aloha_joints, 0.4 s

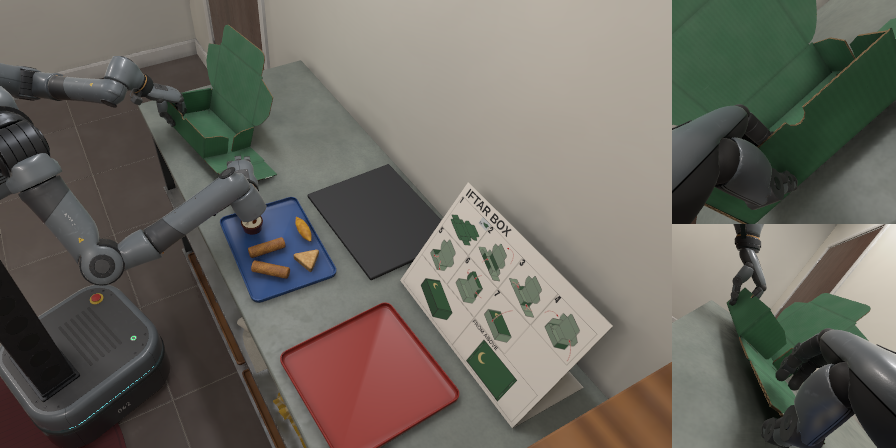R joints -2 35 19 99 102 -74 -67, 517 -333 42, 32 48 -81, 45 68 58, 44, tips 16 17 124, 26 77 125, 6 77 124, -15 77 121. L joints 40 30 -55 113 21 -82 56, 540 -20 70, 0 -1 -100, -96 28 0, 0, tips 16 -40 123, 24 -54 125, 6 -52 124, -13 -50 121. Torso joints 633. Base. Camera -157 -1345 1128, 50 47 -73, 69 -73 0
[0.695, 0.520, -0.964, 1.964, 0.358, -1.435, 0.977, 0.00, 0.016, -0.040, 0.123, 0.024, -0.054, 0.125, 0.006, -0.052, 0.124, -0.013, -0.050, 0.121, -0.043, 0.619, 0.323, 1.724, 1.774, -1.286, -1.175, 0.45, 0.016, 0.017, 0.124, 0.026, 0.077, 0.125, 0.006, 0.077, 0.124, -0.015, 0.077, 0.121, 0.633, 0.000, 0.000, 0.000]

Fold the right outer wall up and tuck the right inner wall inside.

[0.697, 0.518, -0.965, 1.964, 0.355, -1.440, 0.980, 0.00, 0.022, -0.073, 0.106, 0.022, -0.033, 0.115, 0.006, -0.046, 0.121, -0.012, -0.041, 0.116, -0.046, 0.590, 0.275, 1.783, 1.727, -1.233, -1.134, 0.45, 0.016, 0.017, 0.124, 0.026, 0.076, 0.125, 0.006, 0.077, 0.124, -0.016, 0.077, 0.121, 0.633, 0.000, 0.000, 0.000]
